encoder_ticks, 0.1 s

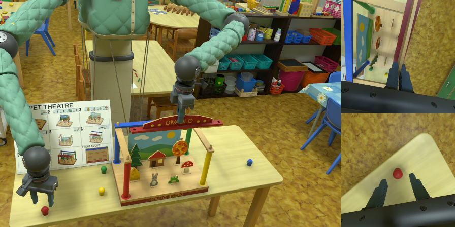R joints 64 39 -93 55 -97 62 45, 908 -463 67, 0 0 -100, -46 -89 0, 50. L joints 81 24 -89 77 82 -86 -39, 913 46 381, -1 1 -100, 100 -4 -1, 4. Torso joints 909. Camera 1790 -392 1006, -77 35 -53, 35 93 11
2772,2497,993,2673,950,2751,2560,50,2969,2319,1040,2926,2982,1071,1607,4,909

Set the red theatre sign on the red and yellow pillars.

2773,2497,992,2675,949,2752,2562,50,2946,2276,1036,2860,2962,1095,1586,0,910
